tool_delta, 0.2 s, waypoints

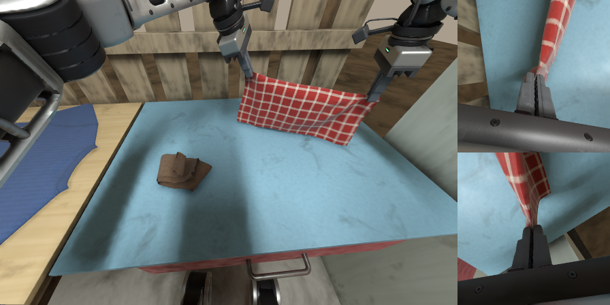R 378 194 395, 11 99 6, 30 -9 95, 2. L 59 167 492, 43 88 22, -25 34 -91, 2. Base. Head 3 46. Camera 504, 0 72 70, 100 0 0

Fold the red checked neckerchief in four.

R493516481498501495503 L500500500500500500501 B500500500
